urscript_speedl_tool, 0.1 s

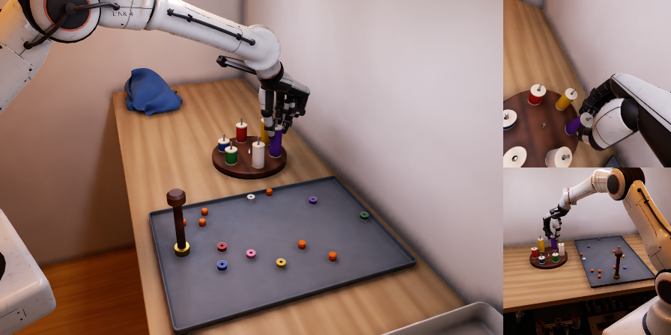R 73 493 998, 0 100 0, 54 0 84, 26, tips 21 43 177, 34 89 178, 8 90 178, -15 61 79, -31 59 72. Base. Camera 603, 0 53 85, 100 -1 0

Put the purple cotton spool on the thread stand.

speedl(in_tool([0.000, 0.000, 0.000, 0.00, 0.00, 0.00]), a=5)
rq_move(205)
set_thumb([-0.001, -0.023, 0.005])
set_index([0.001, 0.020, 0.006])
set_middle([0.000, 0.010, 0.005])
set_ring([0.000, 0.000, 0.000])
set_little([-0.010, 0.005, 0.002])
set_base([0.000, 0.000, 0.00])
